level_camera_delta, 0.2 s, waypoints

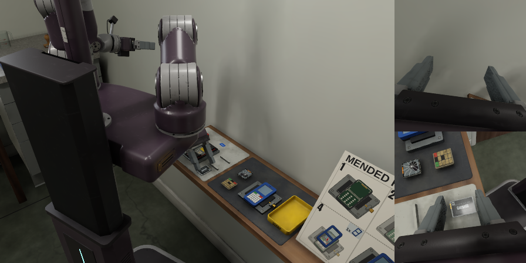R 23 783 916, 38 76 -53, -83 2 -56, 54. L -214 471 1281, 75 29 60, 66 -26 -70, 94. Base. Camera 821, 0 57 82, 100 0 0

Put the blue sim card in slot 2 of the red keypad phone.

R503494499500525500500 L500500500500500500500 B500500500
